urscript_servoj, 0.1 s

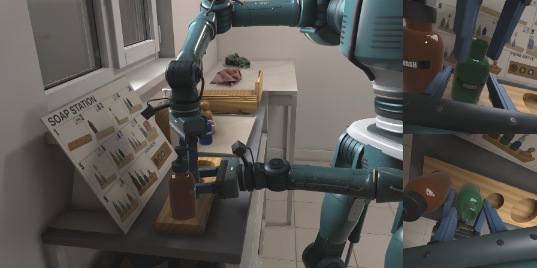R joints 93 21 -114 79 -83 68 54, 520 -101 956, 0 0 -100, 3 -100 0, 46. L joints 12 -1 -45 78 115 15 75, 521 -99 906, 86 -50 -12, -50 -87 1, 64. Torso joints 491. Base. Camera 749 650 1315, -31 -88 -35, -94 35 -5
servoj([1.6157, 0.3643, -1.9811, 1.3744, -1.4464, 1.1893, 0.9495]) # right
rq_move(148) # right
servoj([0.2044, -0.0114, -0.7904, 1.3682, 2.0018, 0.2600, 1.3048]) # left
rq_move(106) # left
set_torso([0.491])
set_base([0.000, 0.000, 0.0000])

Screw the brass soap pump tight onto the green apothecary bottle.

servoj([1.6173, 0.3645, -1.9804, 1.3750, -1.4456, 1.1911, 0.9495]) # right
